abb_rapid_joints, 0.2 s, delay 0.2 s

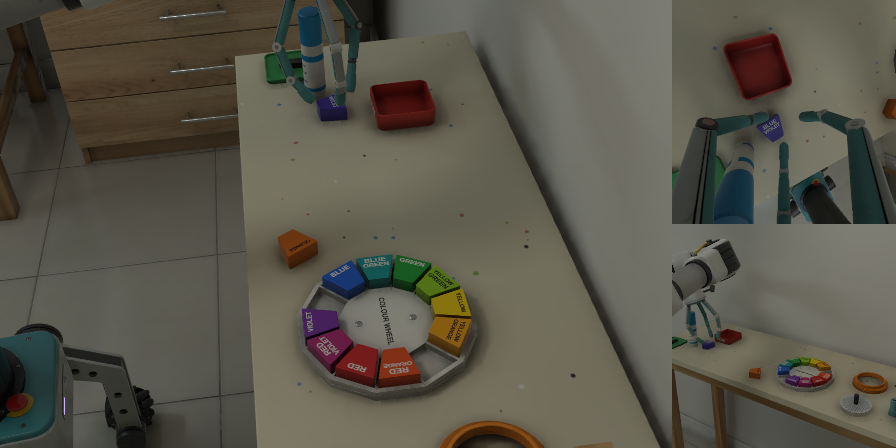R joints 112 2 -111 60 -83 92 20, 650 31 828, 7 -31 -95, -82 -56 12, 54, tips 0 -33 199, 28 16 199, -29 17 199. Torso joints 219. Camera 459 -1030 1513, 13 75 -65, 97 -22 -6
MoveAbsJ [112.2,1.6,-110.6,60.1,-82.7,91.6,19.8], vmax, fine, tool0;
g_MoveTo 54.0;
Set_thumb [0.0,-33.5,199.3];
Set_index [28.5,16.5,199.2];
Set_middle [-29.3,16.9,199.5];
Set_torso [218.9];

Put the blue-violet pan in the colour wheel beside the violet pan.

MoveAbsJ [111.9,1.6,-110.7,60.2,-82.8,91.3,20.0], vmax, fine, tool0;
g_MoveTo 54.2;
Set_index [28.3,16.3,199.2];
Set_middle [-29.4,16.9,199.5];
